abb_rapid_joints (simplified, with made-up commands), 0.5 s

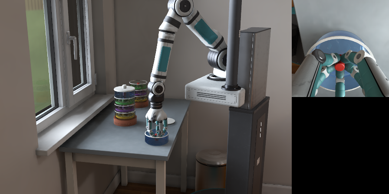R joints -52 35 132 0 12 84, 283 285 35, 0 0 -100, 85 -53 0, 12, tips 0 -14 145, 12 -4 144, 7 11 145, -9 12 145, -15 -4 146. Torso joints 661. Base. Camera -600 1783 713, 51 -82 -26, -85 -53 -1
MoveAbsJ [-51.7,35.4,132.3,0.3,12.2,83.6], v10, fine, tool0;
g_MoveTo 12.0;
Set_thumb [0.0,-14.0,145.3];
Set_index [12.0,-3.7,144.2];
Set_middle [6.8,11.2,145.2];
Set_ring [-9.3,11.6,145.4];
Set_little [-14.9,-4.1,145.7];
Set_torso [661.4];
Set_base [0.0,0.0,0.0];

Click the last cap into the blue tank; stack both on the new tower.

MoveAbsJ [-41.3,21.4,138.0,0.1,20.4,73.4], v200, fine, tool0;
g_MoveTo 13.7;
Set_thumb [0.0,7.8,130.5];
Set_index [-16.0,5.9,121.3];
Set_middle [-11.0,-14.1,121.1];
Set_ring [10.8,-14.5,121.4];
Set_little [17.0,4.9,120.9];
Set_base [0.1,0.1,0.0];
